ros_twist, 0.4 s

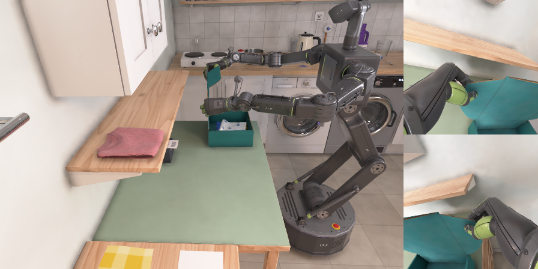R 720 -173 1100, 28 79 -54, 96 -22 17, 0, tips 16 37 124, 21 52 125, 4 51 126, -13 51 122, -28 49 110. L 714 222 1090, 33 -76 -56, -94 -29 -17, 1, tips 15 -35 124, 21 -50 125, 5 -52 125, -12 -51 122, -28 -49 109. Base. Camera 668 1381 1625, 6 -86 -51, -100 -5 -3

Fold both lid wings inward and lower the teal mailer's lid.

right_twist: {linear: {x: -0.026, y: 0.000, z: 0.000}, angular: {x: -0.01, y: 0.00, z: -0.34}}
right_gripper: {position: 0.000}
right_thumb: {thumb_x: 0.000, thumb_y: 0.000, thumb_z: 0.000}
right_index: {index_x: 0.000, index_y: 0.000, index_z: 0.000}
right_middle: {middle_x: 0.000, middle_y: 0.000, middle_z: 0.000}
right_ring: {ring_x: 0.000, ring_y: 0.000, ring_z: 0.000}
right_little: {little_x: 0.000, little_y: 0.000, little_z: 0.000}
left_twist: {linear: {x: -0.027, y: -0.004, z: 0.000}, angular: {x: 0.00, y: -0.02, z: 0.34}}
left_gripper: {position: 0.000}
left_thumb: {thumb_x: 0.000, thumb_y: 0.000, thumb_z: 0.000}
left_index: {index_x: 0.000, index_y: 0.000, index_z: 0.000}
left_middle: {middle_x: 0.000, middle_y: 0.000, middle_z: 0.000}
left_ring: {ring_x: 0.000, ring_y: 0.000, ring_z: 0.000}
left_little: {little_x: 0.000, little_y: 0.000, little_z: 0.000}
cmd_vel: {linear: {x: 0.000, y: 0.000}, angular: {z: 0.000}}
